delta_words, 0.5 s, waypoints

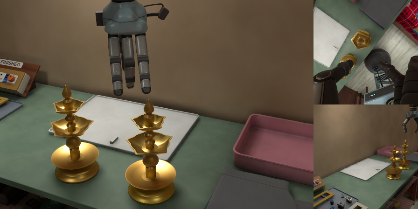R -76 382 904, 1 100 1, 14 1 -99, 69, tips 0 -48 176, 30 122 159, 0 45 178, -30 125 157. Base. Camera 780, -1 46 89, 100 2 0

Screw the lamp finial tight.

done
